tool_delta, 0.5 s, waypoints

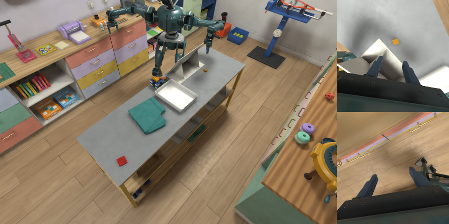R -643 1206 2119, -1 100 -1, 81 1 58, 86. L 380 1068 1556, 0 100 1, -11 1 -99, 54. Base. Camera 2114, 1 80 60, 100 -1 0

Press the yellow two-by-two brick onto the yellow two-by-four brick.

R500500500 L520512688499500431500 B500500500
